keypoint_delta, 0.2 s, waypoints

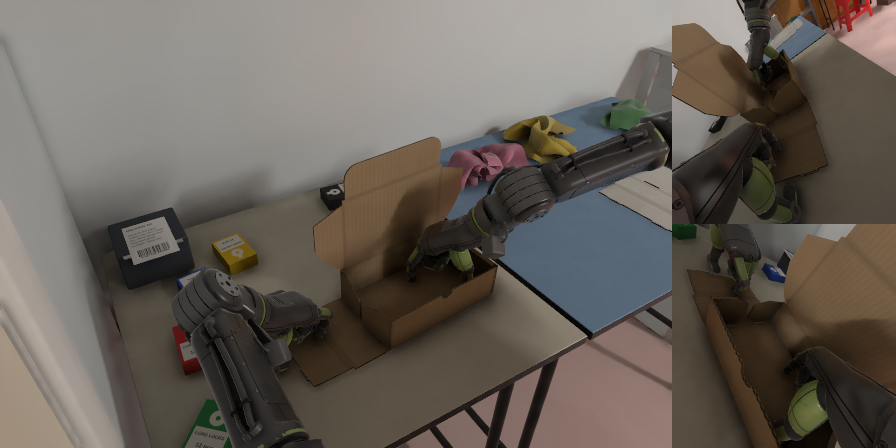R 152 599 650, 0 100 1, -90 -1 43, 52, tips 14 1 124, 15 91 126, 6 44 74, -10 40 66, -21 39 60. L -71 616 519, 6 100 7, -71 9 -70, 32, tips 16 -14 107, 16 -80 109, 7 -43 74, -10 -40 67, -21 -39 59. Base. Camera 616, -2 59 81, 100 3 0

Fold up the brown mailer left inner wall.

R503518499487501506514501494t501511501i500490501m500500497r500500497l501500497 L500504501496501496503501502t500500500i500500500m500500500r500500500l501501499 B500500500
